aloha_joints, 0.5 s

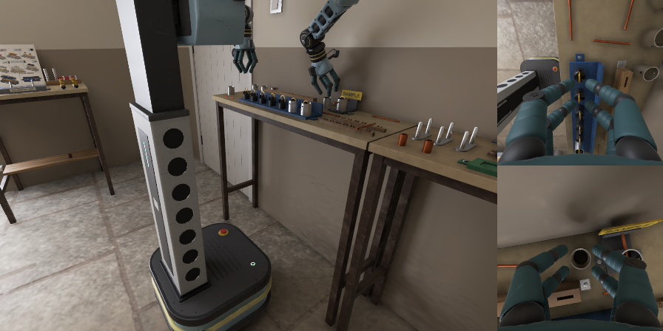R joints 96 15 -120 88 -113 60 5, 563 -58 893, 45 -8 -89, -18 -98 0, 33, tips 19 -25 131, 19 25 131, -19 25 131, -19 -25 131. L joints 92 74 -99 125 -94 84 50, 387 275 960, 0 -1 -100, 100 -1 0, 13, tips 19 15 131, 19 -15 131, -19 -15 131, -19 16 131. Torso joints 729. Base. Camera -314 -755 1063, 51 74 -43, 82 -57 -1
[1.599, 1.297, -1.721, 2.185, -1.636, 1.460, 0.880, 0.12, 0.019, 0.015, 0.131, 0.019, -0.015, 0.131, -0.019, -0.015, 0.131, -0.019, 0.016, 0.131, 1.673, 0.266, -2.095, 1.537, -1.980, 1.052, 0.084, 0.30, 0.019, -0.025, 0.131, 0.019, 0.025, 0.131, -0.019, 0.025, 0.131, -0.019, -0.025, 0.131, 0.729, 0.000, 0.000, 0.000]

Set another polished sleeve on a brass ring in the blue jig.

[1.600, 1.298, -1.721, 2.185, -1.636, 1.460, 0.880, 0.12, 0.019, 0.015, 0.131, 0.019, -0.015, 0.132, -0.019, -0.015, 0.131, -0.019, 0.016, 0.131, 1.597, 0.238, -2.125, 1.472, -2.036, 1.003, 0.107, 0.30, 0.019, -0.025, 0.131, 0.019, 0.025, 0.131, -0.019, 0.025, 0.131, -0.019, -0.024, 0.131, 0.729, 0.000, 0.000, 0.000]
